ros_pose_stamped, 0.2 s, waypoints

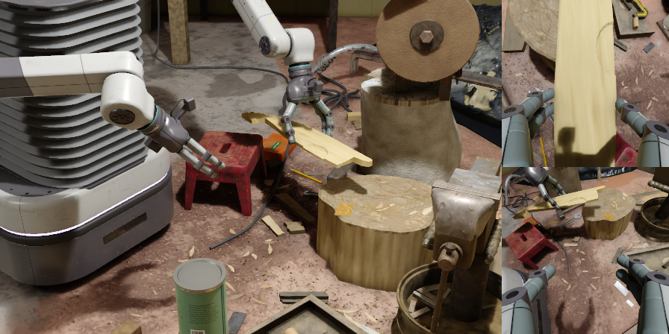R 488 24 359, 14 69 -71, 94 -33 -13, 90, tips 0 -54 147, 12 54 147, -12 54 147. L 492 418 255, 36 -25 -90, -42 -90 8, 84, tips 0 51 145, 12 -50 147, -12 -49 147. Camera 1337 -869 975, -56 69 -47, 79 62 -2
right_pose: {position: {x: 0.4885, y: 0.0236, z: 0.3586}, orientation: {x: -0.768, y: -0.515, z: -0.271, w: 0.265}}
right_gripper: {position: 0.0905}
right_thumb: {thumb_x: 0.0000, thumb_y: -0.0538, thumb_z: 0.1467}
right_index: {index_x: 0.0115, index_y: 0.0537, index_z: 0.1474}
right_middle: {middle_x: -0.0115, middle_y: 0.0537, middle_z: 0.1474}
left_pose: {position: {x: 0.4916, y: 0.4180, z: 0.2550}, orientation: {x: 0.953, y: -0.204, z: 0.206, w: 0.088}}
left_gripper: {position: 0.0840}
left_thumb: {thumb_x: 0.0000, thumb_y: 0.0515, thumb_z: 0.1454}
left_index: {index_x: 0.0115, index_y: -0.0505, index_z: 0.1466}
left_middle: {middle_x: -0.0115, middle_y: -0.0489, middle_z: 0.1467}

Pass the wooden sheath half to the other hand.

right_pose: {position: {x: 0.4616, y: 0.0503, z: 0.3450}, orientation: {x: -0.728, y: -0.583, z: -0.256, w: 0.256}}
right_gripper: {position: 0.1018}
right_thumb: {thumb_x: 0.0000, thumb_y: -0.0604, thumb_z: 0.1456}
right_index: {index_x: 0.0115, index_y: 0.0592, index_z: 0.1464}
right_middle: {middle_x: -0.0115, middle_y: 0.0592, middle_z: 0.1464}
left_pose: {position: {x: 0.4412, y: 0.4093, z: 0.2506}, orientation: {x: 0.934, y: -0.280, z: 0.195, w: 0.108}}
left_gripper: {position: 0.0692}
left_thumb: {thumb_x: 0.0000, thumb_y: 0.0383, thumb_z: 0.1453}
left_index: {index_x: 0.0115, index_y: -0.0393, index_z: 0.1463}
left_middle: {middle_x: -0.0115, middle_y: -0.0400, middle_z: 0.1464}
